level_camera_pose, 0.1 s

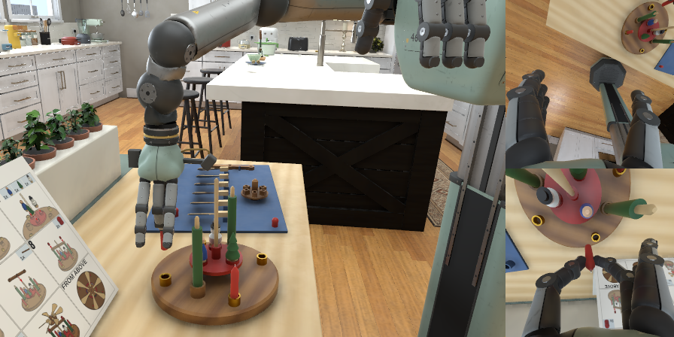R -152 346 669, 0 100 -6, 1 -6 -100, 7, tips 0 -13 144, 23 84 143, 0 12 145, -23 78 145. L 154 15 435, 0 100 0, -27 0 96, 126, tips 0 76 145, 23 -74 147, 0 -74 147, -23 -74 147. Base. Camera 493, 1 34 94, 100 -3 0
R462586417500600494501494400007t500500500i500500500m500500500r500500500 L539504359500600500473500596126t500500500i500500500m500500500r500500500 B500500500

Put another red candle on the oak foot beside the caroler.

R463593412499600494504494400000t500524487i500504497m500465478r500501499
